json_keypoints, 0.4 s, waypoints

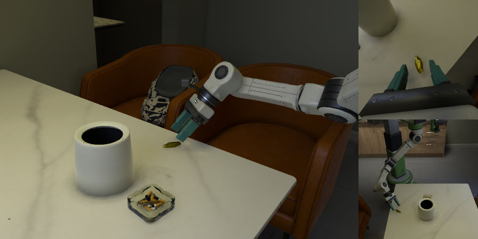R 616 -525 48, 64 7 -76, 11 -99 0, 56. Camera 777 411 544, -15 -89 -43, -99 15 3
{"arm": {"points": [539.0, -533.7, 139.3, 611.8, -487.4, 47.7, 619.9, -563.0, 47.4]}}

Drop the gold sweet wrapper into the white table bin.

{"arm": {"points": [564.7, -530.5, 106.7, 637.9, -485.2, 14.8, 646.0, -560.8, 15.4]}}
